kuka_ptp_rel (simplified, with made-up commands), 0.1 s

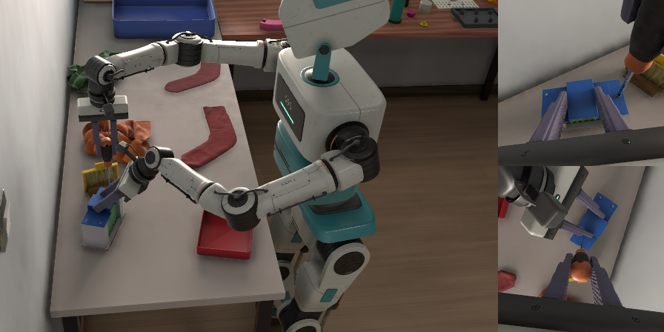R joints 95 13 -82 47 -93 99 -52, 615 -149 253, 1 0 -100, 100 -8 1, 31. L joints 71 5 -86 70 -138 54 48, 644 -90 118, 60 -30 -74, -45 -89 0, 48. Torso joints 392. Base. Camera 732 1296 1403, -27 -72 -64, -95 30 7

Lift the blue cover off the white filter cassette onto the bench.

R: PTP_REL {A1 0.04, A2 0.18, A3 -0.13, A4 0.45, A5 0.10, A6 -0.12, A7 -11.13}
R: GRIP(0.0)
L: GRIP(41.2)
